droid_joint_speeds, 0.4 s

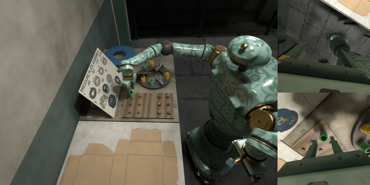R joints 109 26 -99 56 -116 107 33, 654 -235 73, 0 0 -100, -61 -79 0, 43. L joints 43 136 -14 134 164 -96 50, 285 378 221, 0 0 -100, 0 -100 0, 110. Torso joints 239. Base. Camera 633 543 925, -3 -66 -75, -99 14 -8

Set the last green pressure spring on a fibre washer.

[-0.03, -0.01, 0.01, -0.01, 0.00, -0.03, 0.01, 0.61, 0.00, 0.00, 0.00, 0.00, 0.00, 0.00, 0.00, 0.00, 0.000, 0.000, 0.000, 0.000]
